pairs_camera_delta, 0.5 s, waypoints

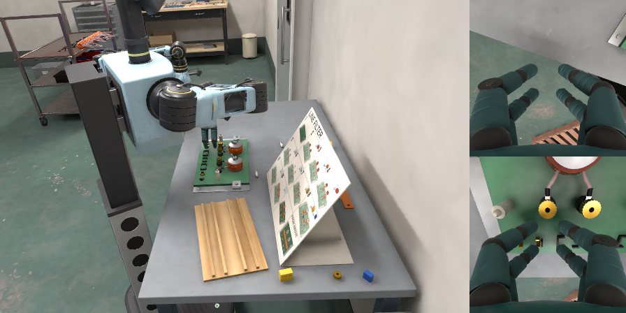R -99 -57 1372, 6 85 53, -1 53 -85, 24, tips 18 -20 131, 19 20 131, -19 20 131, -19 -20 131. L -227 -261 1521, 5 85 52, 33 48 -81, 25, tips 19 20 131, 19 -20 131, -19 -20 131, -19 20 131. Base. Camera 713, -6 -85 -53

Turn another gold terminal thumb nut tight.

R: position x=+23 y=+5 z=-7 rotation rx=-1.7 ry=-21.6 rz=-13.3 grip=-10 thumb thumb_x=+0 thumb_y=+5 thumb_z=+0 index index_x=+0 index_y=-5 index_z=+0 middle middle_x=+0 middle_y=-5 middle_z=+0 ring ring_x=+0 ring_y=+6 ring_z=+0 | L: position x=+0 y=+0 z=+0 rotation rx=+0.1 ry=+0.0 rz=+0.0 index index_x=+0 index_y=+0 index_z=+0 middle middle_x=+0 middle_y=+0 middle_z=-1 ring ring_x=+0 ring_y=+0 ring_z=+0 | base forward=+0 left=+0 turn_left=+0.0
